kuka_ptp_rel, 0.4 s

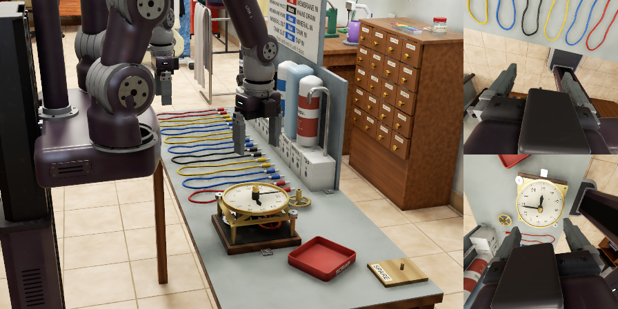R joints -18 17 21 114 0 28 90, 371 -87 235, 0 0 -100, -96 -30 0, 88. L joints 43 2 29 129 0 21 -44, 237 355 235, 0 0 -100, -1 -100 0, 94. Torso joints 781. Base. Camera -47 -1241 711, 27 88 -38, 96 -29 1

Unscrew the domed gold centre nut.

R: PTP_REL {A1 -0.05, A2 5.02, A3 3.37, A4 -1.70, A5 -0.20, A6 -6.67, A7 34.84}
R: GRIP(42.0)
